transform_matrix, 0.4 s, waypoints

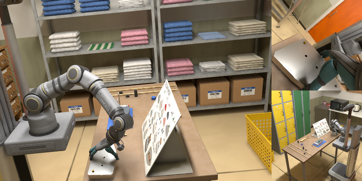R 374 -215 35, 2 17 -98, -99 14 0, 81, tips 13 -16 100, 19 100 97, 3 99 99. Base. Camera 539 -1214 728, 0 93 -36, 100 -3 -9
matrix: -0.142 -0.990 0.024 0.374 -0.975 0.143 0.172 -0.215 -0.174 0.001 -0.985 0.035; gripper: 0.081; thumb: 0.013 -0.016 0.100; index: 0.019 0.100 0.097; middle: 0.003 0.099 0.099
base: 0.000 0.000 0.000

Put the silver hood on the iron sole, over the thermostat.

matrix: -0.065 -0.998 0.009 0.374 -0.985 0.065 0.162 -0.213 -0.162 0.002 -0.987 0.047; gripper: 0.080; thumb: 0.013 0.004 0.105; index: 0.018 0.087 0.102; middle: 0.003 0.089 0.101
